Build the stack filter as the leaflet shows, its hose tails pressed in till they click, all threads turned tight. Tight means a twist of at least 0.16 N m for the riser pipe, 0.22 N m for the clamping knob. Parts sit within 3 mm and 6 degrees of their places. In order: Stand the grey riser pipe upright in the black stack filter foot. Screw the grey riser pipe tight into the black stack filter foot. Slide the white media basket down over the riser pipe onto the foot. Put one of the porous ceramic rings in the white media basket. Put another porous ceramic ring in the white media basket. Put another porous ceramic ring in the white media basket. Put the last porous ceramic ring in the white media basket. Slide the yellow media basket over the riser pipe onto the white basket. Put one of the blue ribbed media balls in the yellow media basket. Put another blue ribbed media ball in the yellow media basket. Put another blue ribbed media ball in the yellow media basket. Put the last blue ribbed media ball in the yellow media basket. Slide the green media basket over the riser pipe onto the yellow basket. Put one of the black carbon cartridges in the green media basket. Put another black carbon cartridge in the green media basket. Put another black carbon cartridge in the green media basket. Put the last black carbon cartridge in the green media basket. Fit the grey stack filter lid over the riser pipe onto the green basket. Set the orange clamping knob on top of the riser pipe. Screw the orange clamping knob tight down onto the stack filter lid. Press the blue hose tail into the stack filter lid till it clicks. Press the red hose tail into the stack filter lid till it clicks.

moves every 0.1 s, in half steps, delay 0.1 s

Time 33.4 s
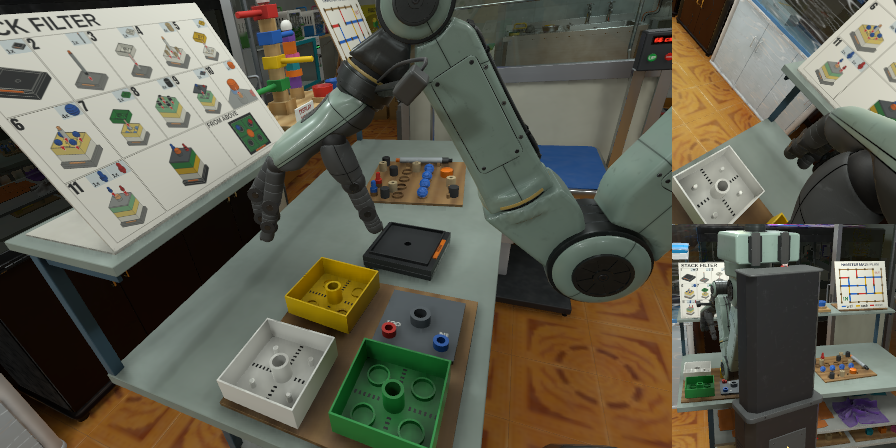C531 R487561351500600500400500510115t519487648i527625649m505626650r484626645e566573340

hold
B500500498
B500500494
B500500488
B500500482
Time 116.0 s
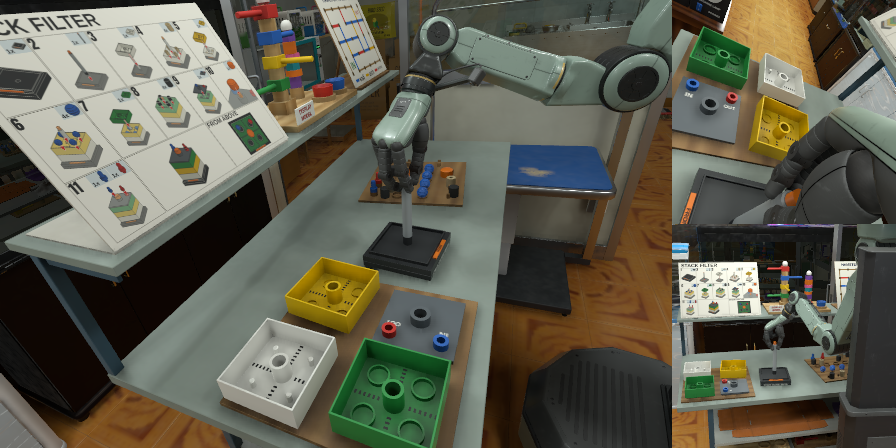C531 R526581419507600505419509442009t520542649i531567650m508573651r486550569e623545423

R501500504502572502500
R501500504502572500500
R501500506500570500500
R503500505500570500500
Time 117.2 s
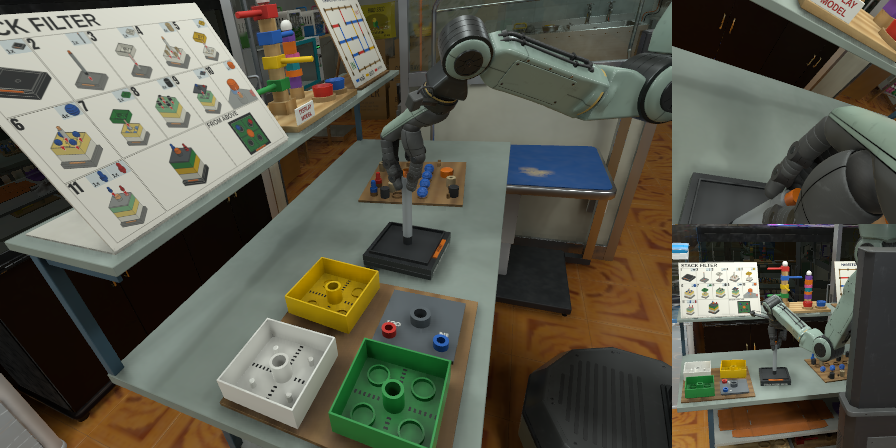C531 R525580419502600492455508589009t521542649i531567650m508573651r486551568e624545409

R507502503501562496500t499511497i499494498m499493497r500501499
R509502502501538496500t499505499i500498499m500497499
R509502502499512496500t499500500i500501500m500501500r500499500
R509502502499482496500t500500499r500499501
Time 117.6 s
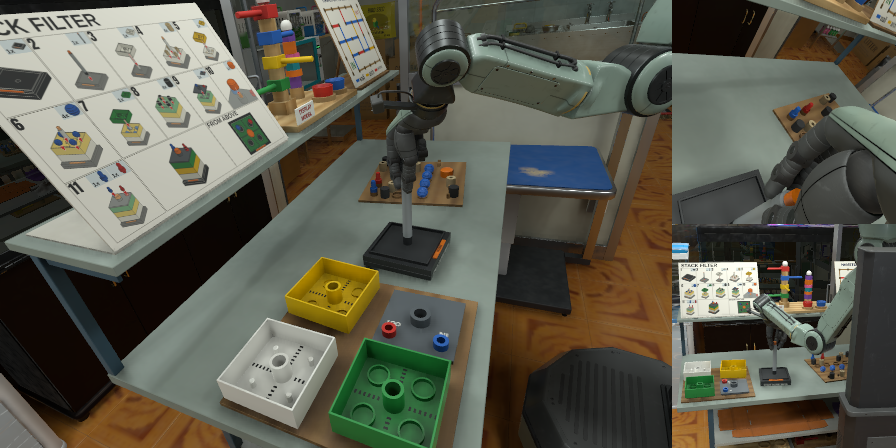C531 R525581419500600492484508598010t521541649i531567650m508573650r486552567e618542407

R509500502502456498500t500500499i499501500m500501500
R507500503502438498500t499500500i499501500m500501500
R506502501500426498500t499498500i499502500m500503500
R506502501500420498500t498495500i499506499m500506500r500499502
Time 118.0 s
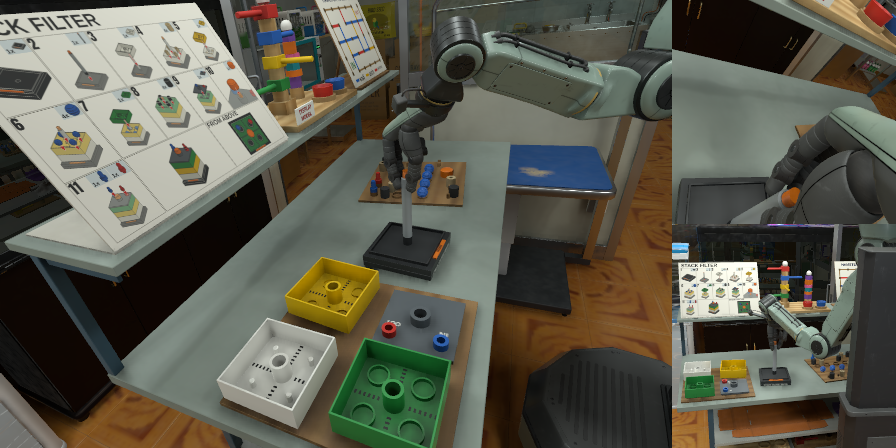C531 R525581419504600493451508587014t522539649i531571651m508574650r486551568e623545408

R504502501500422500500t498491500i499511499m500507500r500499506
R502502500500424500500t498495500i499510498m500504500r500498507
R500500500500426500500t499498500i500506499m500500499r500499507
R500500500500428500500i501499500r500499506
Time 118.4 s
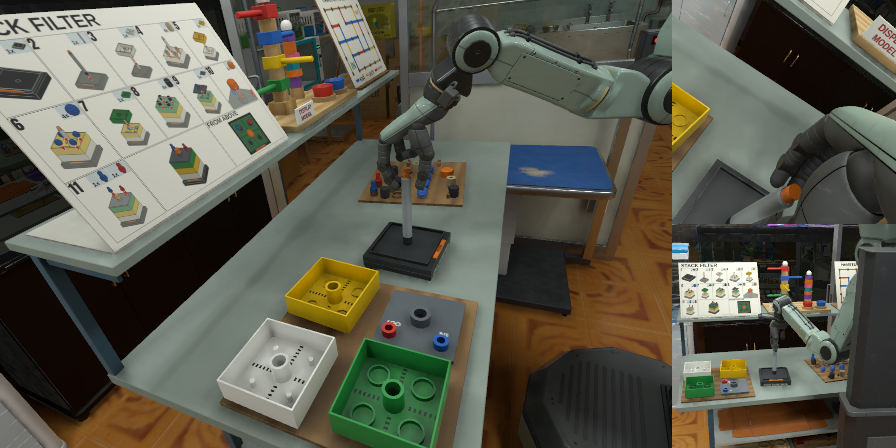C531 R526581419508600497409508540030t520532649i530582649m508581650r487549575e633549414

R500500498500428500500
R500500500500428500500
R500500500500430500500
R500500500500430500500i500499500
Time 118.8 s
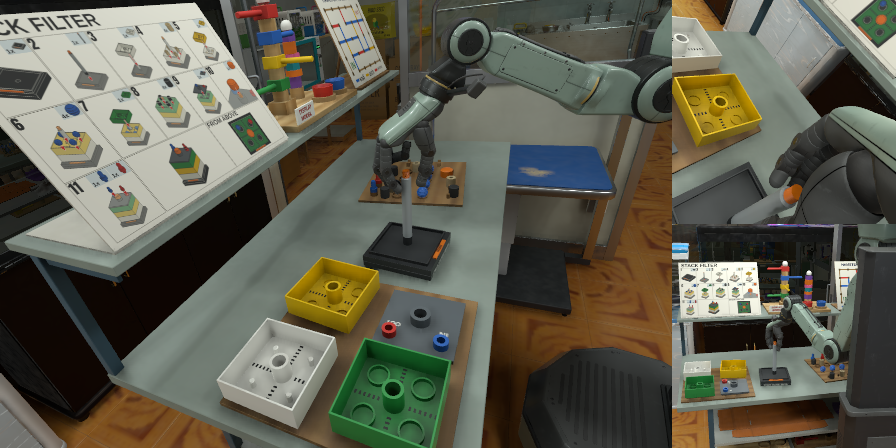C531 R526581419509600501401509494028t520533649i531580650m508580650r487548579e633549417

R500500500500428500500
R500500500500426500500
R500500500500424498500
R500500500500422498500
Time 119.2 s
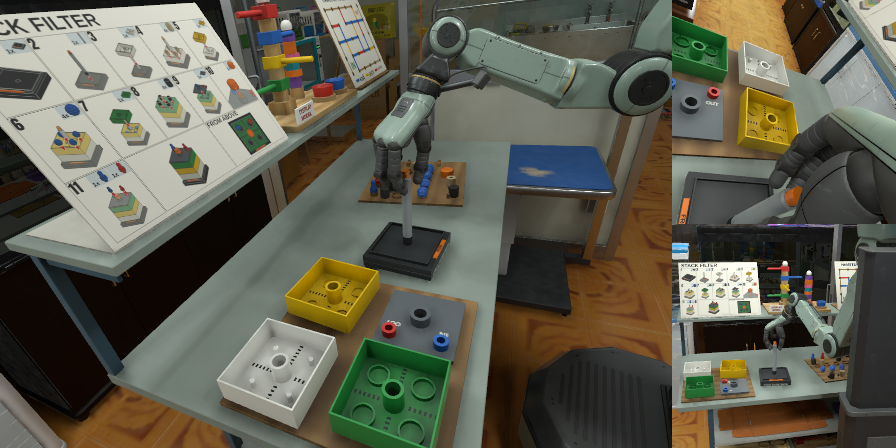C531 R526581419507600506418509443028t520533649i531579650m508580650r487548579e627546422

R500500500500420498500
R500500500500418498500
R502498500500418498500t500503500i500498500m500498500
R502498500500428498500t500502499i500499500m500499500
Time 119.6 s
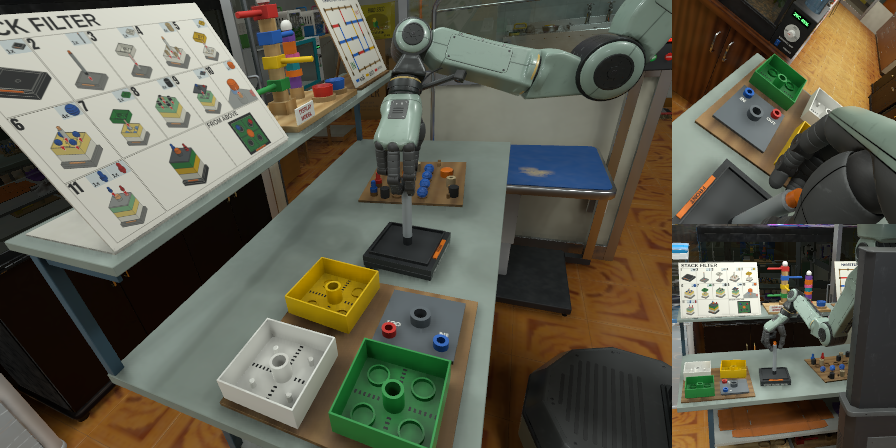C531 R526581419502600509466509406028t520533649i531579650m508579650r487548579e615539426

R500500500500446498500t500506499i499498500m500498500r500500499
R500500500500472500500t500502500i500498500r500500501
R502498500500492500500t500503500i500495500m500496500
R502498500t500503500i500495500m500496500r500500501
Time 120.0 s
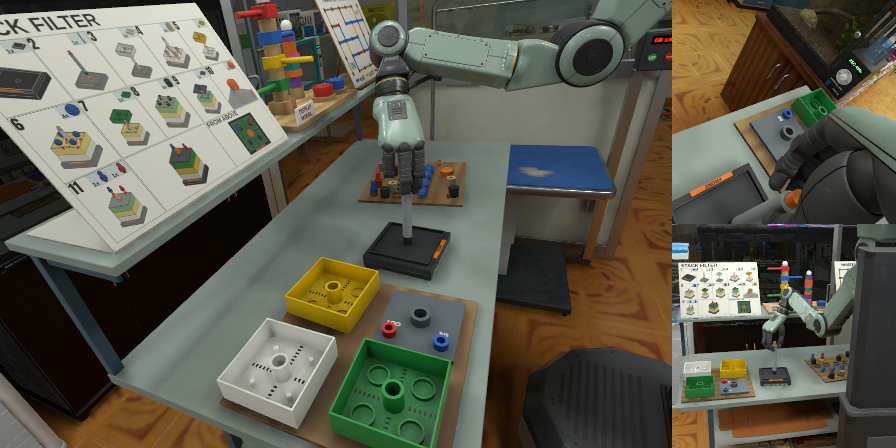C531 R526581419499600509499509400021t520537648i531576650m508577650r487548579e605533428

Rt500504500i500495500m500496500
Ri500495500m500496500
Rt500498500i500495500m500501500
Ri500495500m500501500
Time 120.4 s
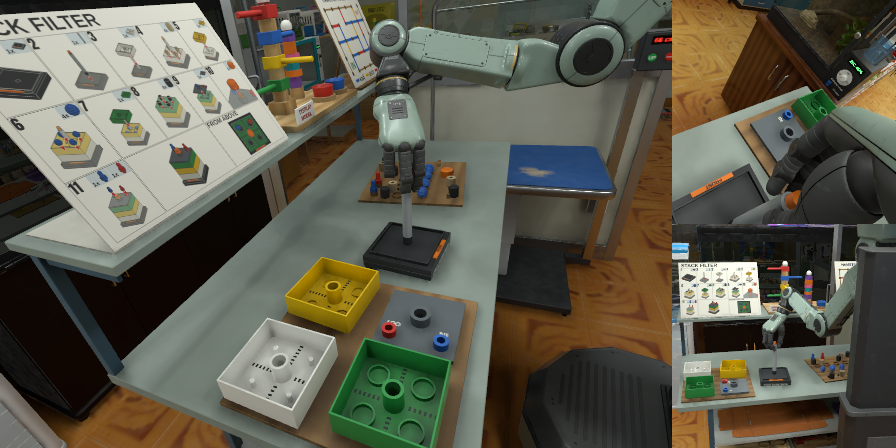C531 R526581419500600509499509400014t520539649i531569650m508574650r487548580e605532427

Ri500495500
Rt500501500i500499500m500499500
Rt500506499i499498499m500497499r500500499
Rt501511498i499496498m500495498r500500496
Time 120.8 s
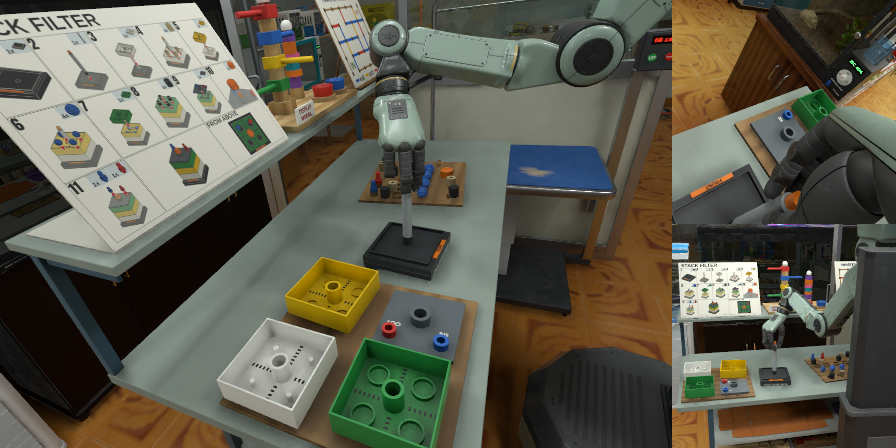C531 R526581419500600509498509400013t520539648i531567650m508574650r487548580e605532427

Ri499495498m500495498
Rt500508498r500500496
R500500500500506500500r500500497
R500500500500528500500r500500497
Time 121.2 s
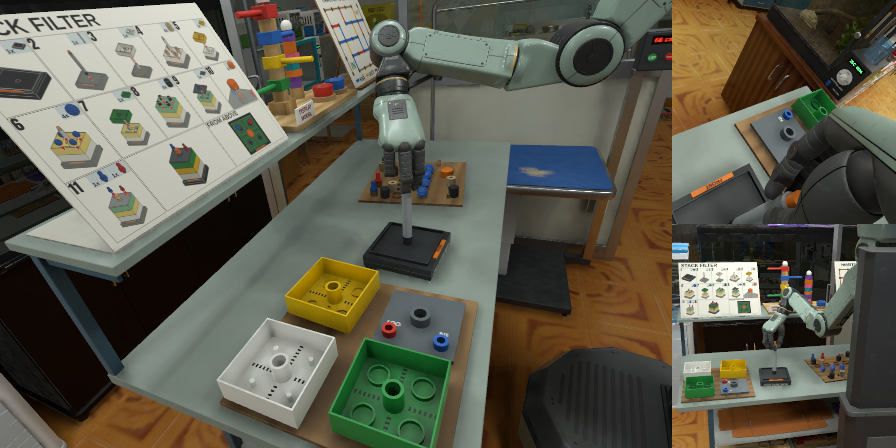C531 R526581419500600509498509400010t520541648i531566650m508574650r487548575e605532427

R500500500500552500500r500500497
R498500500500572500500r500501497
R498500502500582500500t501509497i499495498m499494498r500501497
R498500502500582502500t501510497m499493498r500501497
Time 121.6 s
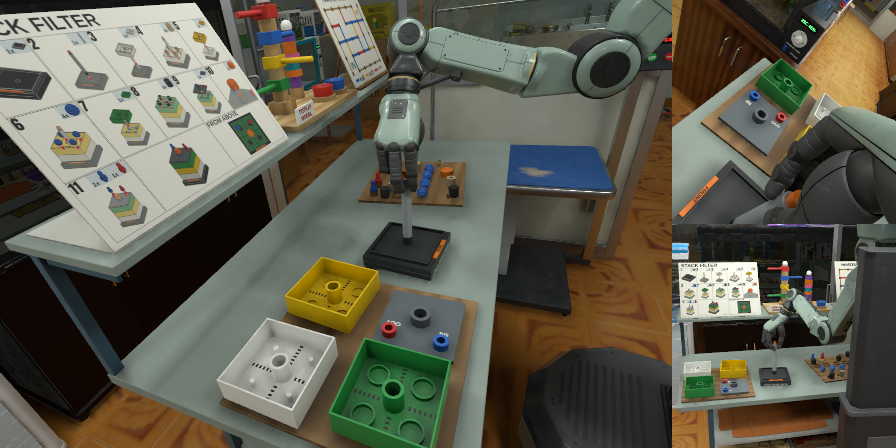C531 R526581419504600509456510410010t519541648i531566650m509574650r487549572e613538427

R500500502500580502500t501510497i499494498m499492497r500501497
R501500504500578502500
R499500504500576502500r500502498
R501500504500574500500
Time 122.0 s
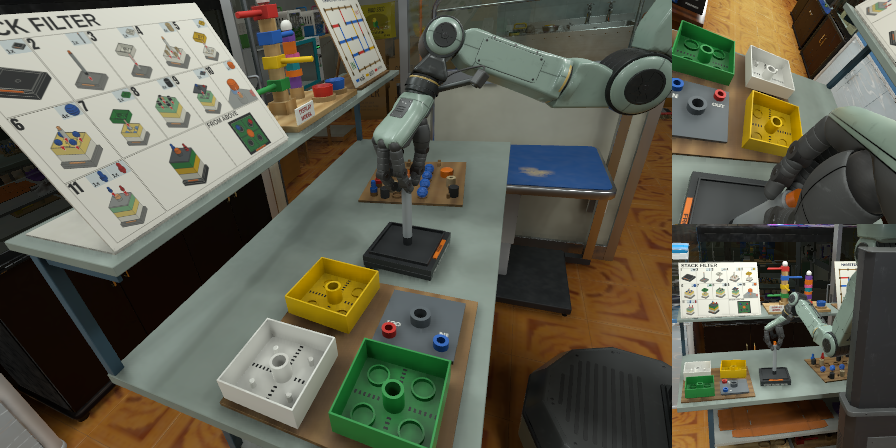C531 R526581418508600504410509457009t520542648i531566650m508574650r486550568e628547421

R501500506500572500500
R501500506502570500500
R503500505502570500500
R503502505502572500500
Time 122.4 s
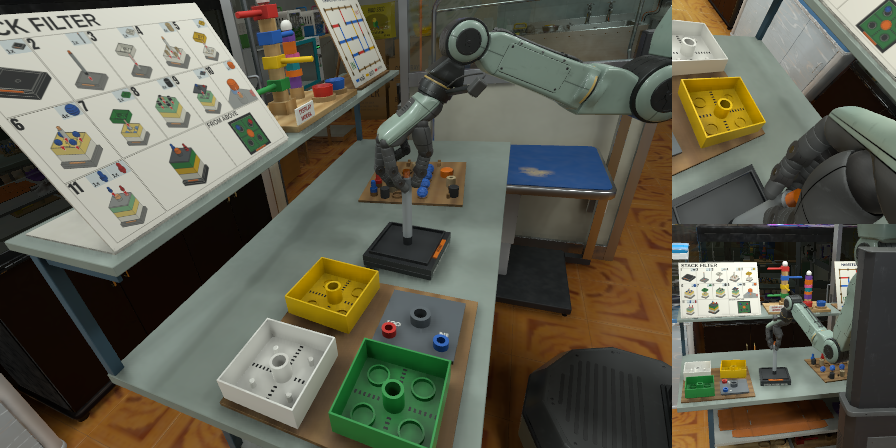C531 R526581419508600499401508510009t520542648i531566650m508574650r486552567e633549417

R503502505502572500500
R505502505502570500500
R505502503500572498500
R505502503500574498500
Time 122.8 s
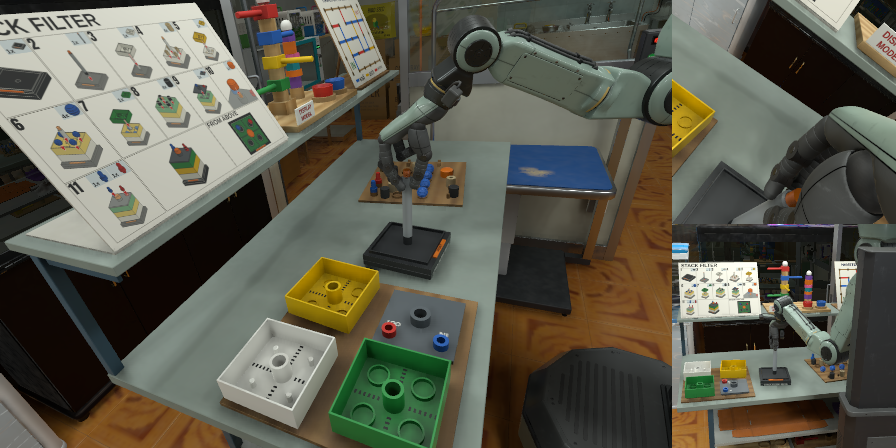C531 R526581419506600495416507554009t520542648i531566650m508574650r486552567e633549413

R505502503502576498500
R507502503501578496500
R507502503501574496500
R509502504501566496500
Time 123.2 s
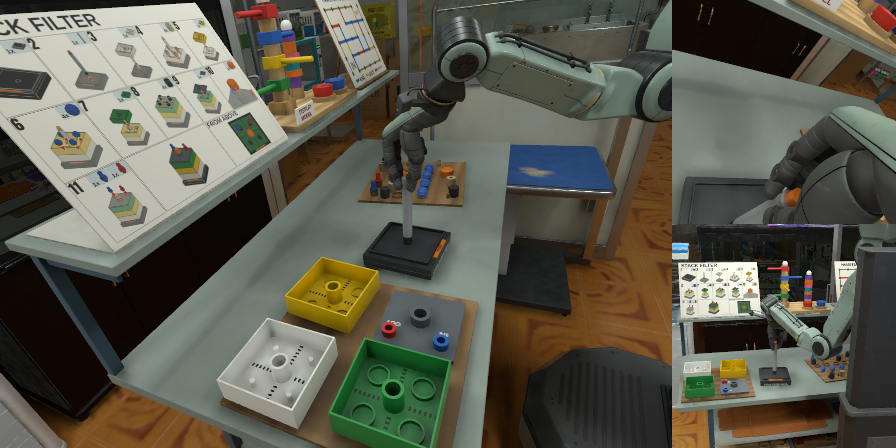C531 R525581419502600492459508591009t521542648i531566650m508574650r486552567e625545409

R509502502501544496500
R509502502501520496500
hold
R511502502500500498500t498510497
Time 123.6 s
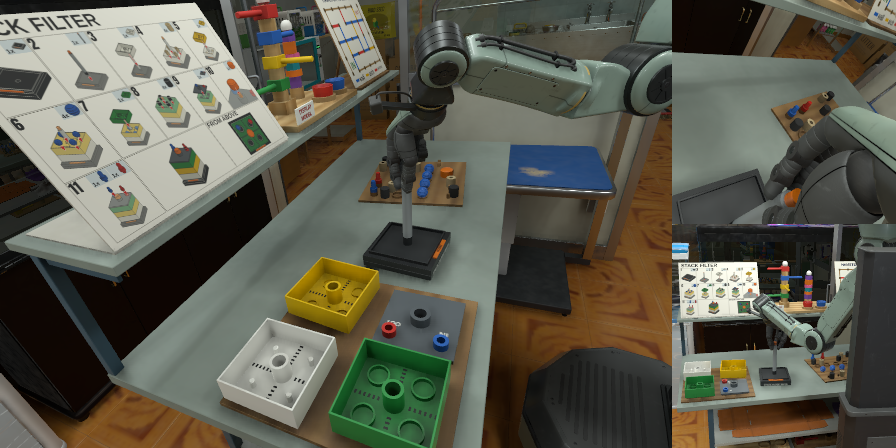C531 R525581419500600492485508599009t521541648i531565650m508573649r486552567e617541407

hold
R502498502500500500500
hold
hold
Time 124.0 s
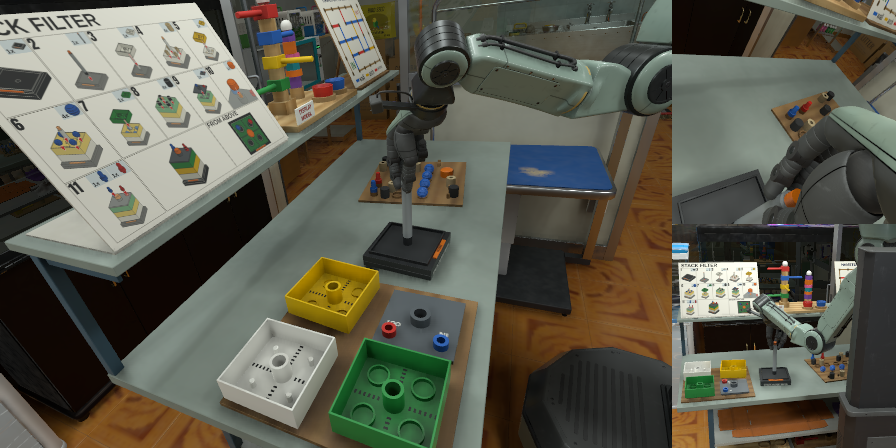C531 R525581419499600492485508599009t521541648i531565650m508573649r486552567e617542407

hold
hold
R502498502500500500500
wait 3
R500500500500500500500t498511497
hold
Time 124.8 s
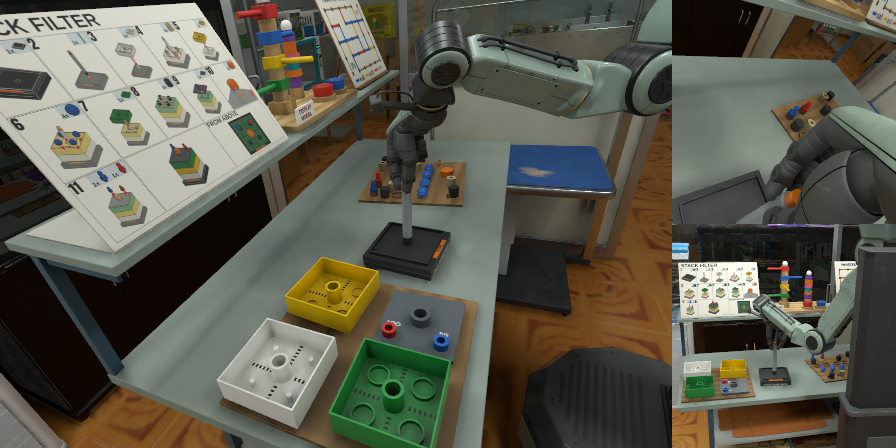C531 R525581419498600492485507599009t521541648i531565650m508573649r486552567e618542407

R502498502
hold
R502500502t499509497i499497499m500495498
R509500502499498496500t500503499i500499499m500498499
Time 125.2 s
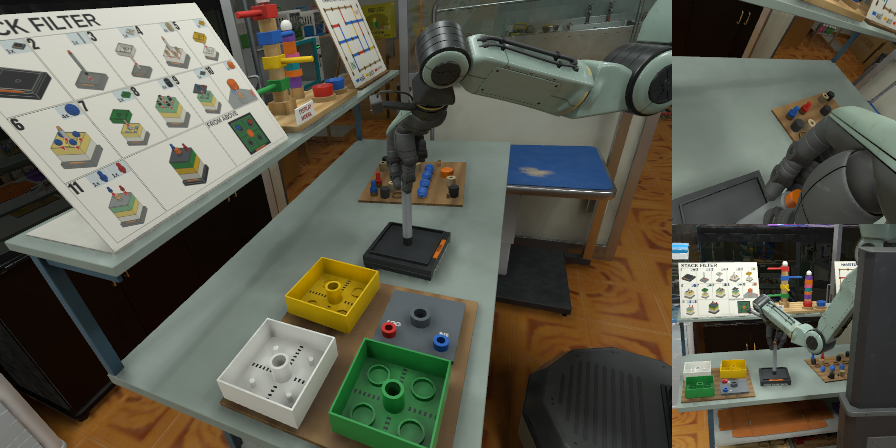C531 R524581419498600492485507599009t520541648i531564649m508573649r486552567e618542406

R513500503499492494500t500499500i500501500m500501500
R511502504501472494500
R509502502501450496500t499499500i499500500m500501500
R508500500500432500500t499499500i499500500m500502500
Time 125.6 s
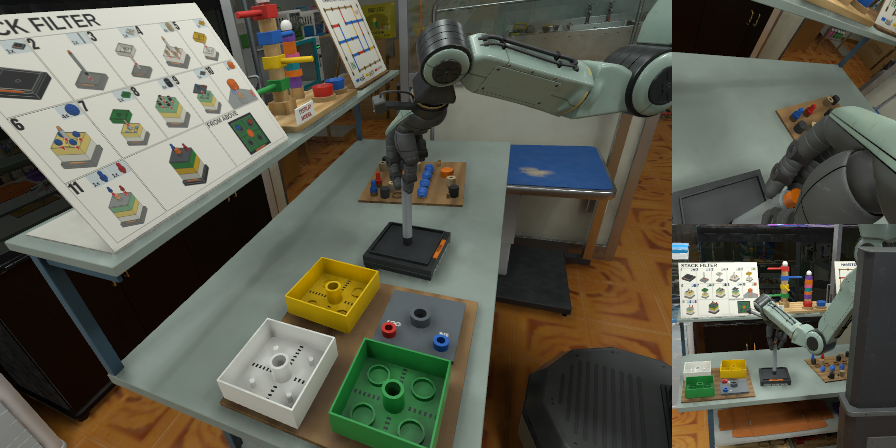C531 R525581419501600492476508597012t521539649i532567650m508573649r486552567e619542407

R508502500500422500500t499498500i499502500m500503500
R506502501500420500500t499493500i500507499m500507500r500499503
R504502499500424500500t499494500i500511499r500499506
R504502499500426500500t499497500i499510498m500503500r500499506
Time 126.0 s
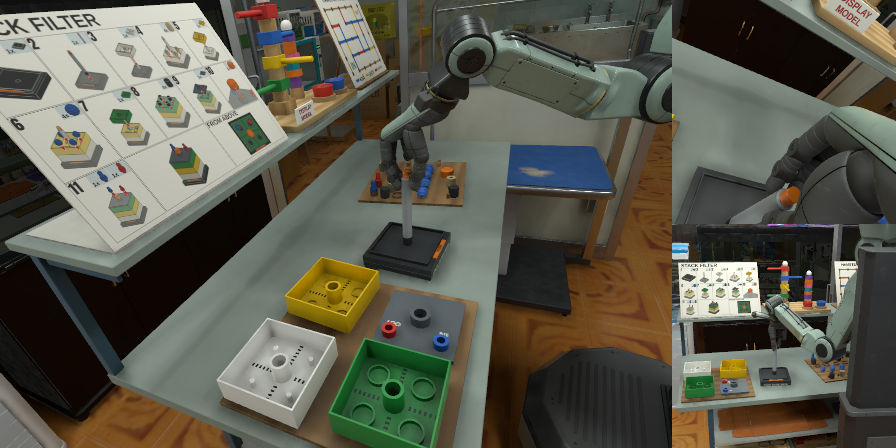C531 R526581419506600494429508570019t520536649i532572650m508577649r487551568e629548411

R502500500500426500500m500499500r500499507
R500500500500426500500i499500500r500499506
R500500500500426500500i500498501r500498505
R500500498500428500500r500499503
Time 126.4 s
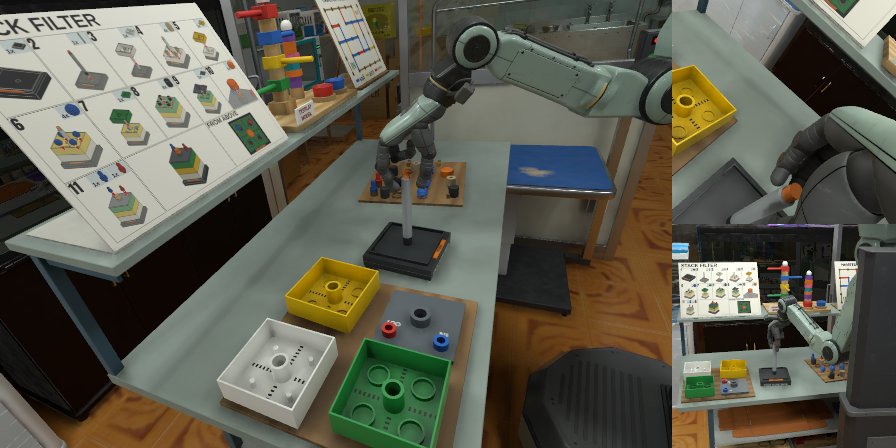C531 R526581419509600499403509522028t519533649i531582649m508579649r487550577e633549415

R500500498500428500500
R500500500498428500500
R500500500498428500500
R500500500500426500500
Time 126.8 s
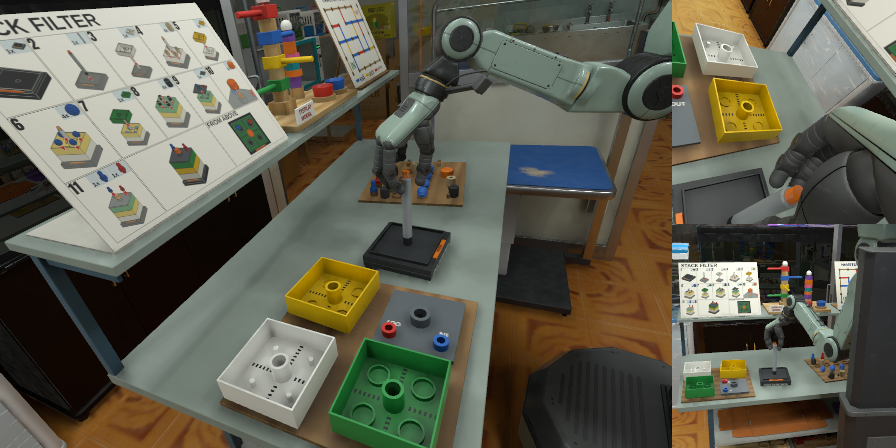C531 R526581419508600504406509468027t519533649i531580650m508579649r487549579e630548420

R500500500500424500500
R500500500500420498500
R500500500500420498500t500502500i500499500m501499500
R500498500500428498500t500501500m501500500
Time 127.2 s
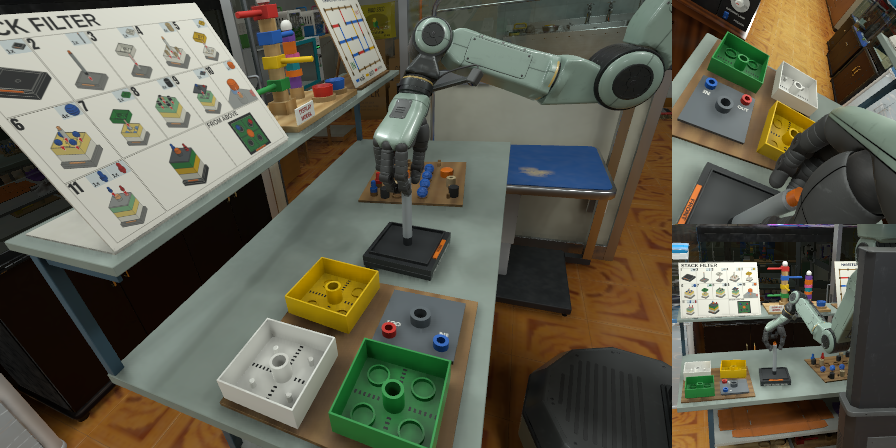C531 R526581419504600509445509417027t519533649i531579650m508579649r487549579e617541426

R500498500500442498500t501505499i500499500m500498500r500500499
R500498500500468498500t500501500m500499500r500500501
Rt500504500i500496500m500496500
R502500500500500500500m500496500r500500501
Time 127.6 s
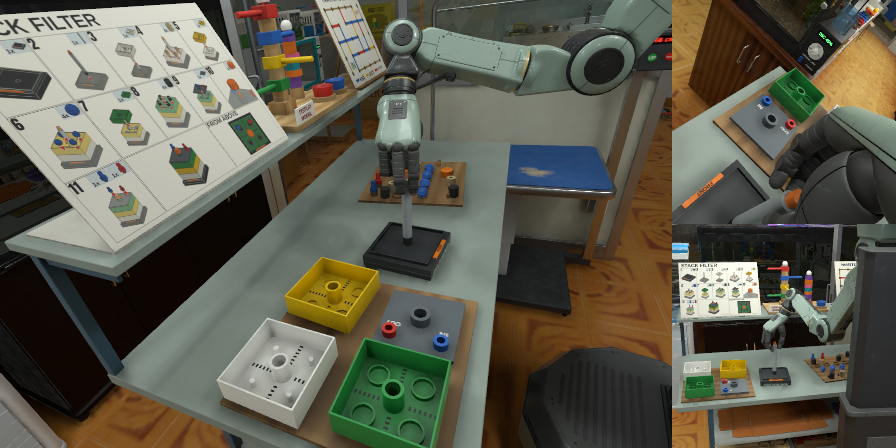C531 R526581419502600509477509403022t520536648i531578650m508578649r487549579e610536427

Rt500504500i500496500m500496500
Rt500504500i500496500m500501500
Rt500504500i500496500m500501500
Rt500499500i500496500
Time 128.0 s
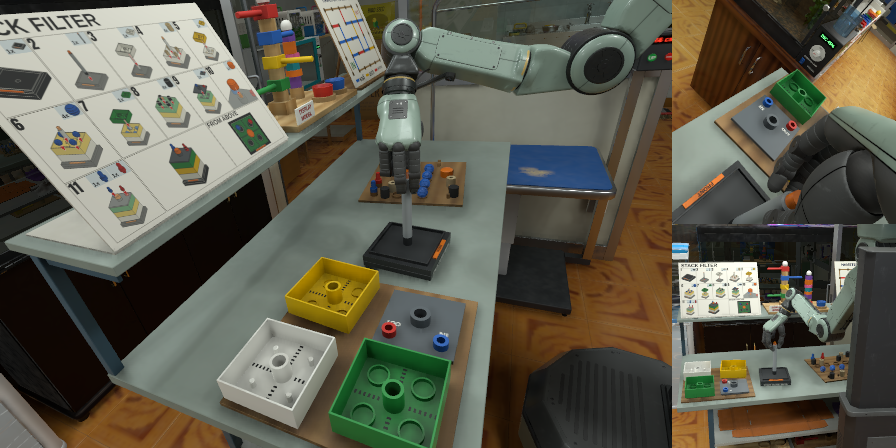C531 R526581419502600509477509403016t520540649i531574650m508575650r487549580e610536427

Ri500496500
Ri500496500
Ri500495500
Ri500495500
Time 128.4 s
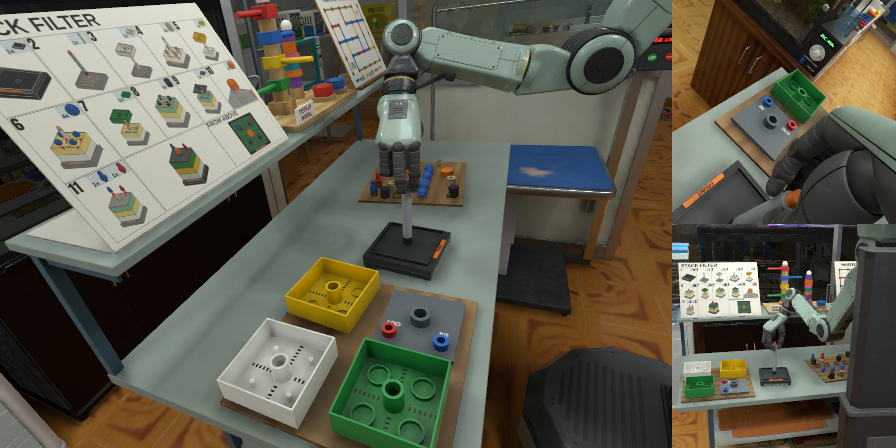C531 R526581419502600509477509403014t520539649i531569650m508576650r487549580e610536427

R500500500i500495500
Rt500504499i499498499m500498499r500500499
Rt501510497i498496498m500495498r500500497
Rr500500496
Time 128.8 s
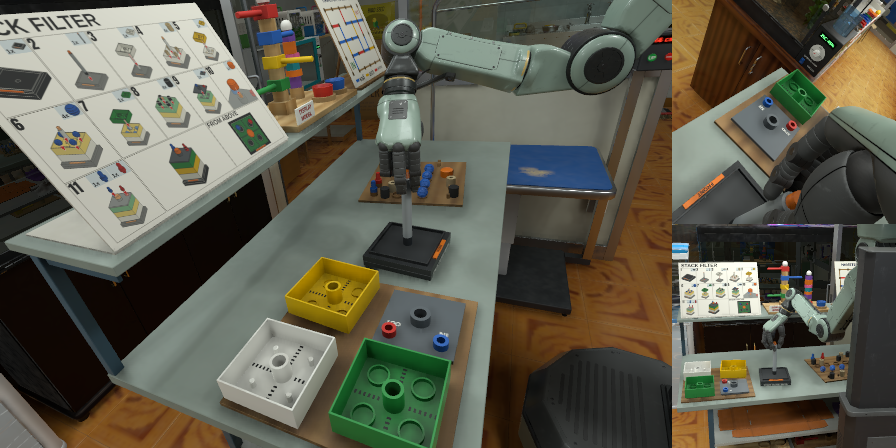C531 R526581419502600509477509403012t520539649i531565650m508576650r487549580e610536427

R500500500500504500500t501509498i499495498m499495499
R500498500500518500500t501511498i499494498r500500496
R498498500500536500500t501513497i499493498m499494498
R498500500500554500500r500500497
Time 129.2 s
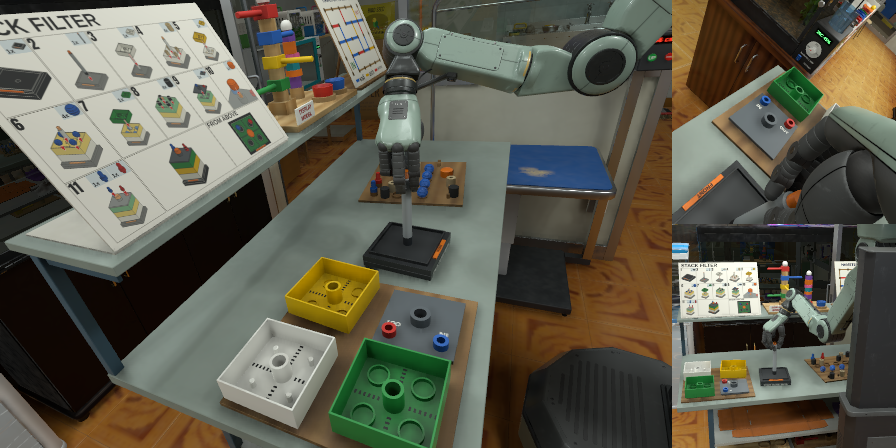C531 R526581419503600509467510406009t520542648i531565650m508575650r487549575e613539426

R498500502500566502500t501513496i498492497m500492497r500501497
R498500502500568502500t501515495i498492497m500491497r500501497
R498500502500568502500t501516494i498491496m500490496r500501497
R499500504500570502500t502518494i498490496m500489496r500501497
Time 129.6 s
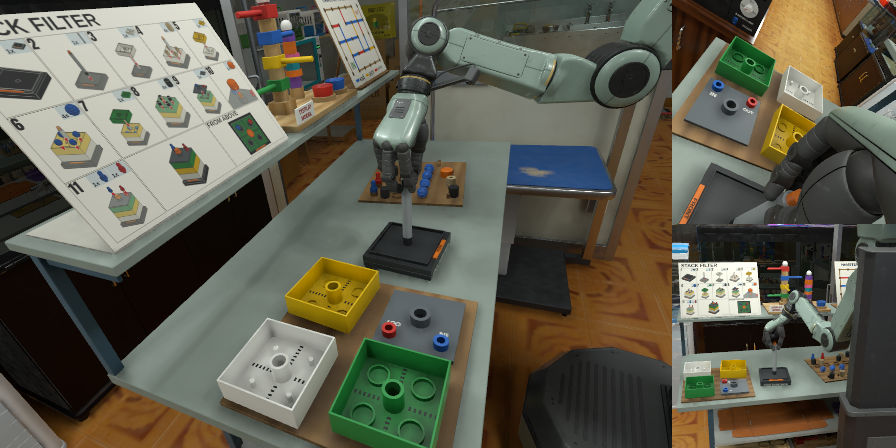C531 R526581419506600507432509428008t520543648i531564650m508575650r487550571e622544424

R499500504500570500500r500501497
R499500504500570500500m499488495r500501498
R499500506500568500500t505518494i498493497m498487495r500501499
R499500506502558502500
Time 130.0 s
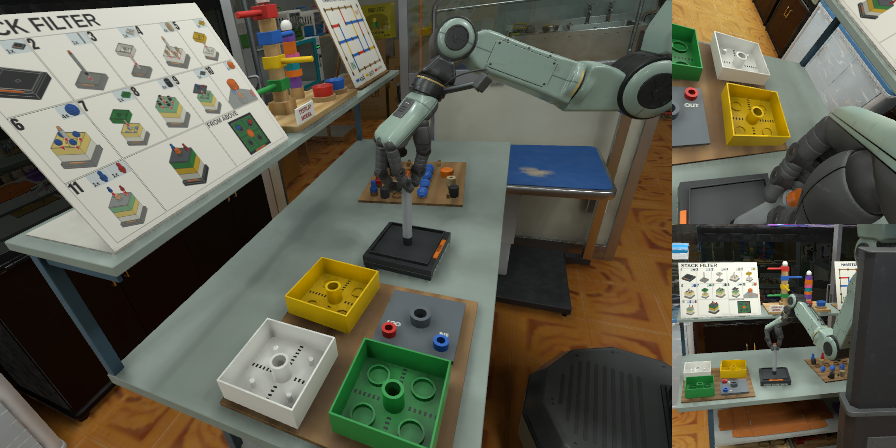C531 R526581418508600502404509472006t516543648i531561649m509576650r487551568e630548420

R501500506502548500500
R502500508502542500500t508518494i498495498m499485494
R500502508502542500500
R499502506500542500500t510517495
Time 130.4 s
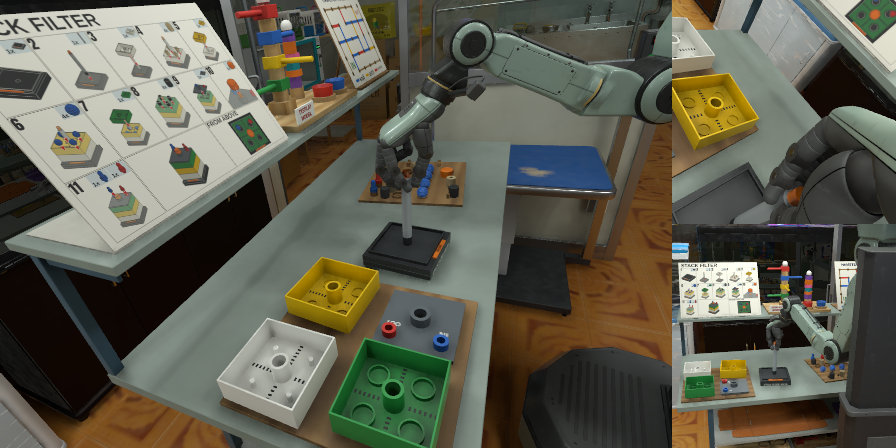C531 R526581418508600499401508510005t514544647i531560648m507576650r487551568e634549416

R501504506500542498500
R502504508502542498500t510518494i499498499
R502504508502542498500
R504506507502544498500
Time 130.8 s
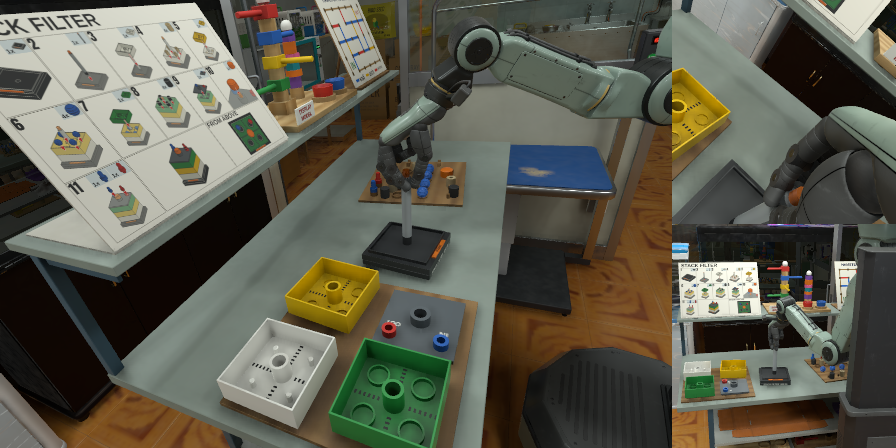C531 R526581418506600497410507543004t515545648i530558647m508576650r487551568e633549413

R504506507500540498500t511518494i499500500m500484493
R503506505500524498500
hold
Rt508517494i501503501m499484494
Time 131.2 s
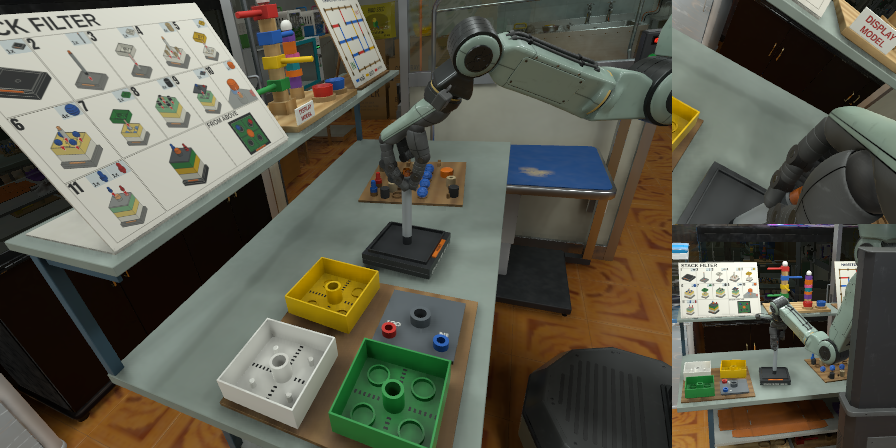C531 R526581418505600495421507561003t518545648i529556647m509577650r487551568e632549412

hold
hold
R500500502500500500500m498483493
hold
Ri500503502m498481492
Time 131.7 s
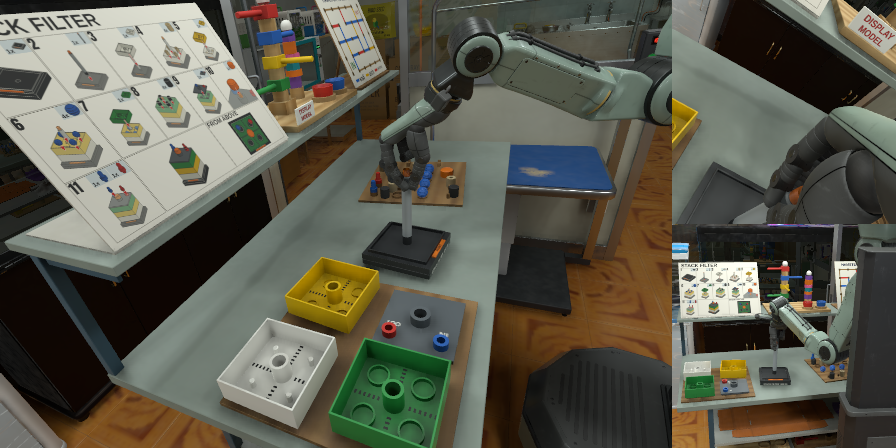C531 R526581418504600496421506562003t518545648i529557647m509577650r487551568e632549412

hold
Rt506514495m500485494
Rt502505499i500501500m500494498
Rt499500500i500500499m501500500
Rt500499500i500501500m500501500
Ri501502500
Rt500499500i501503500m500501500
Rt500498500i501505500m500502500
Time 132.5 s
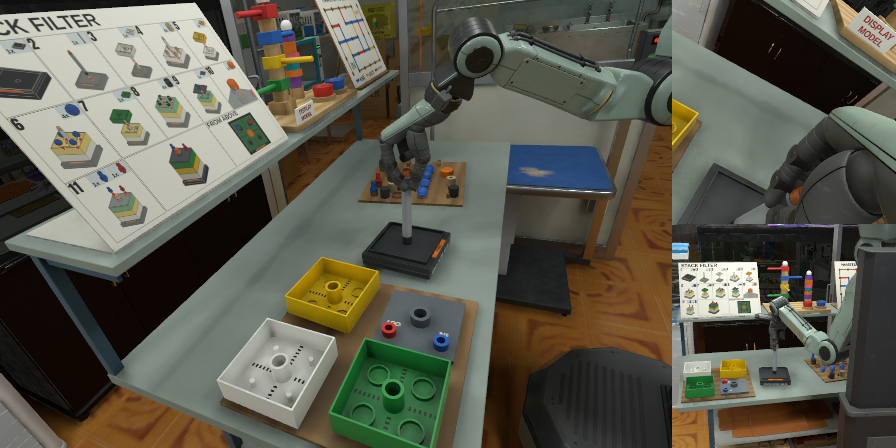C531 R526581418504600495422506562006t518543648i529557647m508579651r487551568e632549412

Rt501493500i502513501m500506499r500499503
Rt501491500i501520502m500507499r500499506
Ri501525503m500505499r500499506
Ri500525503m501500500r500499507
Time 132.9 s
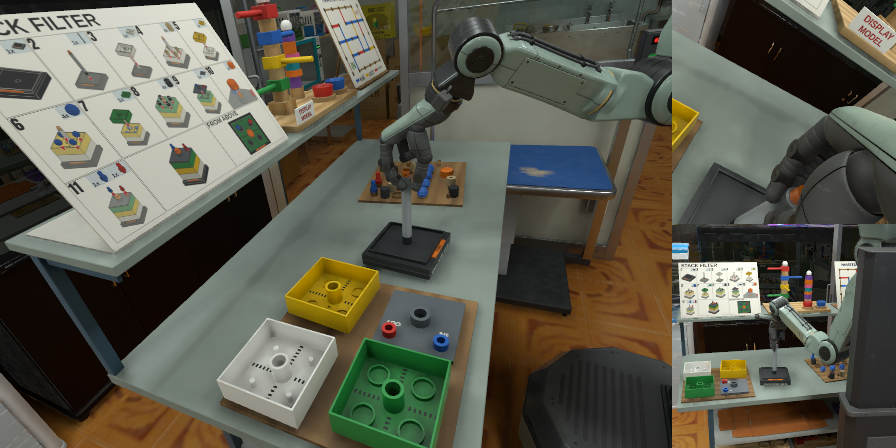C531 R526581418504600495422506562018t519538648i530565646m508584650r487550571e632549412

Rt500498501i499513502m500497500r500499506
Ri500499501m500496500r500499505
Ri500492500m500497500
Ri500492500m500497500r500499501
